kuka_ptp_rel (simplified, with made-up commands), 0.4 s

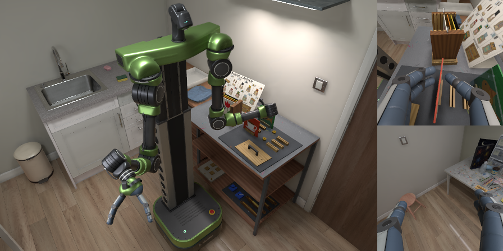R joints 56 11 132 57 -94 77, 473 -558 457, 71 -50 -50, -57 -82 0, 126, tips 0 -75 146, 12 74 147, -12 74 147. L joints 59 -6 109 124 86 7, 81 569 199, -77 -6 -63, -3 100 -6, 18, tips 0 18 146, 12 -17 147, -12 -17 147. Torso joints 740. Base. Camera 1058 -683 1331, -64 45 -63, 60 80 -4

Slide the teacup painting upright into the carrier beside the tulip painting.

R: PTP_REL {A1 -0.07, A2 0.01, A3 -0.02, A4 -0.06, A5 0.03, A6 0.01}
L: PTP_REL {A1 0.06, A2 0.03, A3 -0.28, A4 0.19, A5 -0.13, A6 0.13}
L: GRIP(17.7)
